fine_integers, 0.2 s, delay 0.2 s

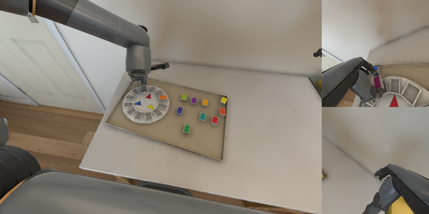R 518 -418 1025, 0 0 -100, 100 0 0, 96, tips 17 -13 122, 29 106 123, 6 107 125, -18 107 121. L 542 170 830, 1 0 -100, -86 -51 0, 17, tips 16 -23 124, 25 -68 125, 6 -44 67, -13 -42 60. Camera 121 12 1276, 57 10 -82, 17 -99 0
51834,-41814,102545,-22228,-22196,2,9600,1686,-1270,12194,2906,10596,12350,560,10699,12461,-1797,10678,12108,54208,17021,82985,27274,-15577,107,1708,1628,-2263,12356,2545,-6826,12489,560,-4416,6692,-1338,-4167,5977

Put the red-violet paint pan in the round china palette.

51844,-41826,102537,-22234,-22185,10,9600,1682,-1267,12195,2905,10594,12350,560,10697,12462,-1797,10676,12109,54175,16896,82585,27284,-15588,136,220,1792,-2852,12317,2543,-6301,12384,560,-4417,6682,-1332,-4207,5929
